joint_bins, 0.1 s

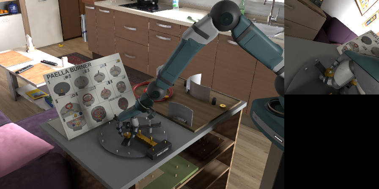R joints 22 43 106 -7 0, 609 -205 63, 0 0 -100, 93 -37 0, 17, tips 16 25 124, 14 68 126, 7 45 69. Torso joints 653. Base. Camera 778 742 751, -21 -86 -46, -97 23 1

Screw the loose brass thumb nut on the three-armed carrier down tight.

128 128 128 128 128 54 124 129 128 132 128 128 128 128 128 128 128 128 128
